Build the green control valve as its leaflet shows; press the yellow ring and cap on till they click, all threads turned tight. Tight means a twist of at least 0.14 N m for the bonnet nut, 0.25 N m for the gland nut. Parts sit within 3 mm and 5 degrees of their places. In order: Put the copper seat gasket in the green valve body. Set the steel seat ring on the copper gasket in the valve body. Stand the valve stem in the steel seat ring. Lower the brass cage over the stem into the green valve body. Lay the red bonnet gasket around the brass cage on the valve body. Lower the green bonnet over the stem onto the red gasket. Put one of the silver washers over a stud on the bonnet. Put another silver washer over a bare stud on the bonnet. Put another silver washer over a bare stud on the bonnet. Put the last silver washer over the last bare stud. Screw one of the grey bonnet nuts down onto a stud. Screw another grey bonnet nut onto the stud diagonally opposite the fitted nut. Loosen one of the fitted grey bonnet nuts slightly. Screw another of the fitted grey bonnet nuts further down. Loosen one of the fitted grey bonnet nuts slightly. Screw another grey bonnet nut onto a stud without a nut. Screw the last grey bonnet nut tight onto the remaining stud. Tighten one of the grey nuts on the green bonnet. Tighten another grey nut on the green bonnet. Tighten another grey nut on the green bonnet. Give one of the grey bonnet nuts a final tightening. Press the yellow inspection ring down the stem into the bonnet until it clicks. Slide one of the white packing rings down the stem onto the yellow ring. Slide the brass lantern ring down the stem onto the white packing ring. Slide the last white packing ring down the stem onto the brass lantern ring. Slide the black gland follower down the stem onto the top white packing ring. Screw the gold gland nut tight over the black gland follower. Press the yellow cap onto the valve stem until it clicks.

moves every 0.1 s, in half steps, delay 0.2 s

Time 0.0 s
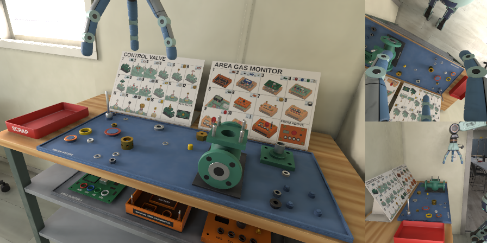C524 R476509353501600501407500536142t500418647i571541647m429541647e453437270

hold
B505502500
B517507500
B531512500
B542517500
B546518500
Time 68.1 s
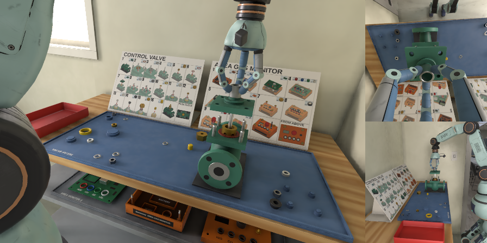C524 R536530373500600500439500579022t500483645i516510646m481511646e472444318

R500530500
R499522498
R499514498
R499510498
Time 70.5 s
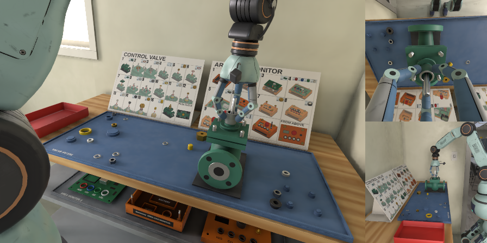C524 R536548373500600500437500578029t500479646i519511647m478513646e477447322

hold
Rm501499500
Rt500499501
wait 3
Rt500497501i502501501m497502501
Rt500484504i514508504m486508504
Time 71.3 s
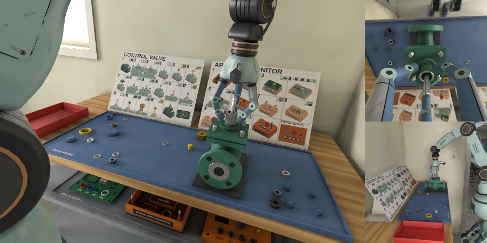C524 R536548373500600500437500578038t500473647i523514647m477513646e477447323

Rt500465504i531517504m469518504
Rt500457500i540523500m460523500
Rt500464496i534519496m466520496
Rt500478495
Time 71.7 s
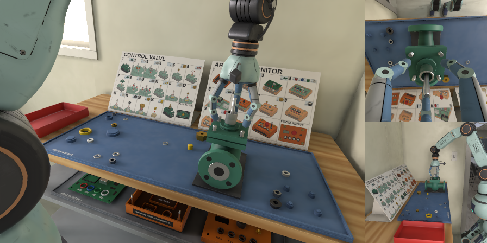C524 R536548373500600500437500578087t500447652i544526652m456525651e477447323

Rt500489497m492505497
hold
Rt500499499
Rt500501500
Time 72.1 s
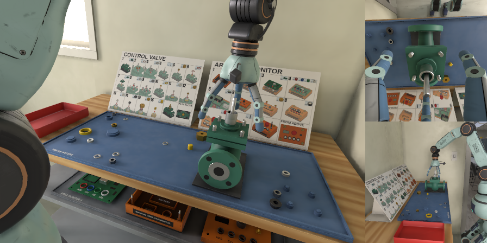C524 R536548373500600500437500578142t500417647i570540647m429541647e477447323

R500496500
R500488500
R500478500
R500470500
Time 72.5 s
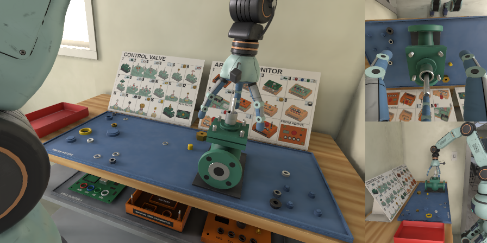C524 R536547373500600500437500578142t500418646i571541647m429541647e477447322

R500460500
R500450500
R495444502t500513500i490494499m510494500
R485440511
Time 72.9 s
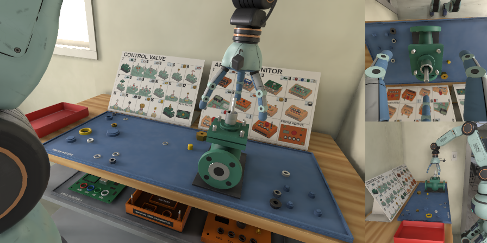C524 R536540373500600500437500578142t500418646i571541647m429541647e475446321

R470450522t500511499i491495499m509494499
R456468533t500506500i491495500m509495500
R445486540t500505500i489494500m510494500
R444498542t500505500i490494500m510494500
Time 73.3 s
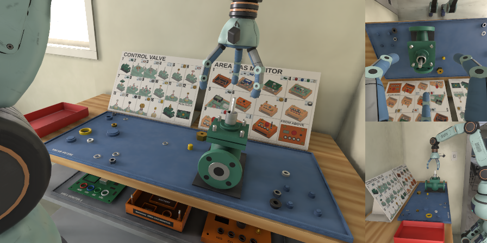C524 R531528376500600500437500578121t500432646i560534647m440534647e471444318

R443504543t500506500i490495500m510494500
R442508541500500500500t500507500i490494500m510494500
R444512540t500508500i490494500m510494500
R445516540t500509500i490494496m510494496
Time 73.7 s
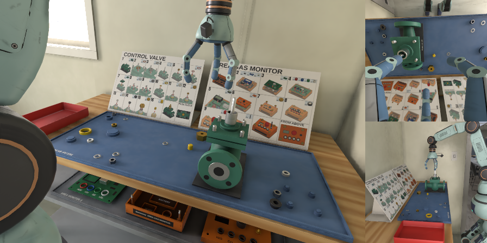C524 R518528386500600500438500578097t500439647i547527647m453527647e467443319

R447522539t500509500i490494491m510494492
R447526539t500509500i488494487m512493487
R449534538t500511496i490494490m510494490
R452540535t500512492i490495495m510495494
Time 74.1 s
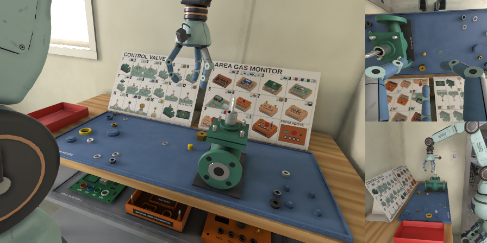C524 R506532394501600500438501578068t500450647i533519640m466519641e465444322

R458546529t500512489i491495498m509495498
R463554525t500512490i495497499m505497499
R470558522t500509494i497498500m504498500
R477562517t500507497
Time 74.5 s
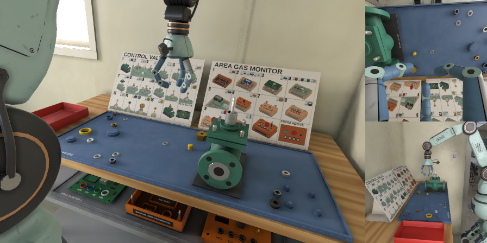C524 R496541402500600500438500578040t500466637i521512633m479512633e465446327

R482566513t500505499i499499500
R489568509t500505500
R494570505t500497501i497498498m503498498
R496570502t500502500i499500500m500500499
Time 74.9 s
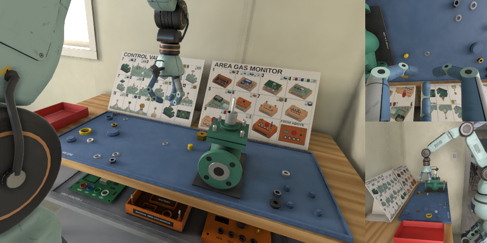C524 R491556405500600500437500578030t500475633i519511633m481511633e465449334

R498570501m499500500
R498568501i501501501
R500564500
R500556500t500501500
